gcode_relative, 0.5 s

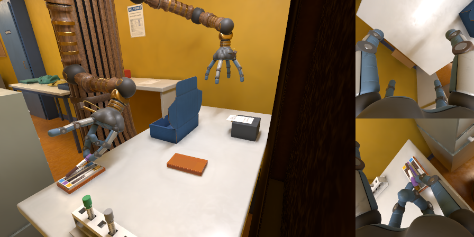R 413 -450 67, -1 -71 -70, 1 70 -71, 106, tips 0 -151 152, 16 0 181, 0 -26 114, -16 0 181. L 627 332 225, 0 0 -100, 0 -100 0, 195, tips 0 110 179, 110 0 179, 0 -110 179, -110 0 179. Base. Camera 968 -741 401, -50 79 -36, 85 52 -4

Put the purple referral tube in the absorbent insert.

T1 G91 G1 X0.4 Y7.2 Z-20.3 A-1.2 B0.2 C1.5 S105.8
